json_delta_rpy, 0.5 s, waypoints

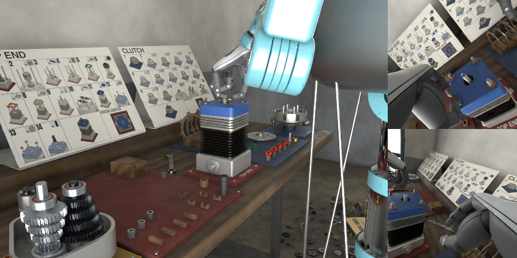R 515 -29 210, -32 39 -86, 52 84 19, 21, tips 15 29 125, 21 65 125, 4 65 125. L 366 132 197, 0 0 -100, -85 -52 0, 3, tips 18 -34 106, 19 -59 107, 7 -44 63. Base. Camera -312 704 340, 80 -55 -23, -57 -82 -1

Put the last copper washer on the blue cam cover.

{"right": {"position": {"x": 0.0, "y": -0.1, "z": 0.0}, "thumb": {"thumb_x": 0.5, "thumb_y": 0.6, "thumb_z": -0.3}, "index": {"index_x": 0.0, "index_y": 0.1, "index_z": 0.0}, "middle": {"middle_x": 0.0, "middle_y": 0.2, "middle_z": 0.1}}, "left": {"position": {"x": -0.3, "y": 0.1, "z": -10.2}, "grip": 0.00, "thumb": {"thumb_x": 0.1, "thumb_y": -4.9, "thumb_z": -2.4}, "index": {"index_x": 0.4, "index_y": 4.3, "index_z": -2.3}, "middle": {"middle_x": 0.0, "middle_y": -0.1, "middle_z": 0.0}}}
